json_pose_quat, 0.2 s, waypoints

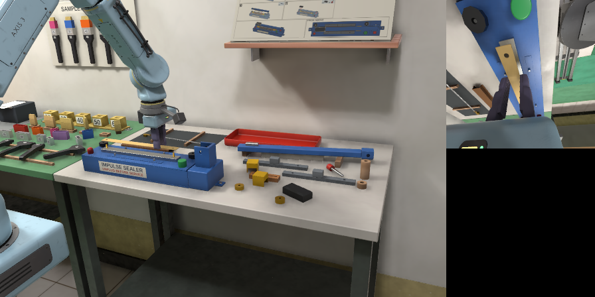R 542 -90 98, 1 0 -100, -100 0 -1, 18. Base. Camera -286 -693 454, 84 41 -35, 42 -90 -5
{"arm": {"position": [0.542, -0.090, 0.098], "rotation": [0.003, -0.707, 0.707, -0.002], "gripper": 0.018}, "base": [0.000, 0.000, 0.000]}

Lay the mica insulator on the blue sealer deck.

{"arm": {"position": [0.542, -0.089, 0.096], "rotation": [0.001, -0.709, 0.706, -0.002], "gripper": 0.015}}
